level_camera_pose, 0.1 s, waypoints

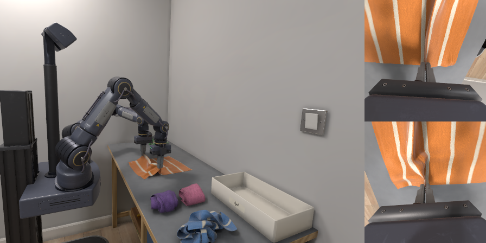R -108 418 1122, -1 100 0, 86 1 52, 3. L -241 418 1334, 0 100 0, -86 0 -52, 2. Base. Camera 1231, 1 14 99, 100 -4 0
R473604531499600500586501552003 L440604584500600500414500448002 B500500500

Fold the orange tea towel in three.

R475602532500600500586500552005 L442602585500600500415500447003 B500501500
